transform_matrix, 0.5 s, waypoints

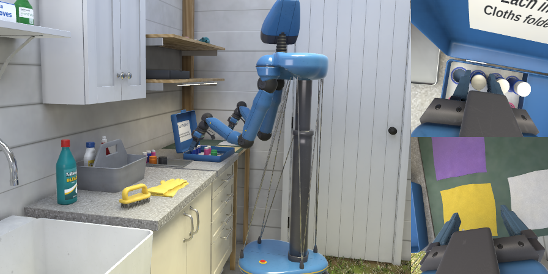R 449 -465 112, 44 0 -90, 0 -100 0, 94. L 576 31 64, 44 -2 -90, -6 -100 0, 40. Base. Camera -253 2765 538, 26 -96 -14, -96 -26 1
right matrix: 0.900 0.000 0.435 0.449 -0.001 -1.000 0.003 -0.465 0.435 -0.003 -0.900 0.112; gripper: 0.094
left matrix: 0.897 -0.056 0.439 0.576 -0.051 -0.998 -0.023 0.031 0.439 -0.002 -0.898 0.064; gripper: 0.040
base: 0.000 0.000 0.000

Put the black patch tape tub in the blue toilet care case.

left matrix: 0.897 -0.056 0.438 0.575 -0.051 -0.998 -0.022 0.035 0.438 -0.003 -0.899 0.101
